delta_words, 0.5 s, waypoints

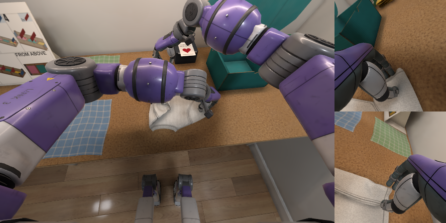R -14 356 441, 0 100 0, -96 0 26, 32, tips 15 24 124, 21 70 125, 4 70 125, -13 71 121. L 166 429 245, 0 100 0, -86 0 -51, 26, tips 15 -28 123, 21 -68 125, 4 -70 125, -12 -67 122. Base. Head 0 62. Camera 444, 0 88 47, 100 0 0

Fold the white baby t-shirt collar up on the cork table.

R near 1 cw 1 open 1t500500500i500500500m500499500r500500500 L left 4 down 2 near 2 tipaway 0 close 20t501487498i500508499m500507500r500504500 B500500500
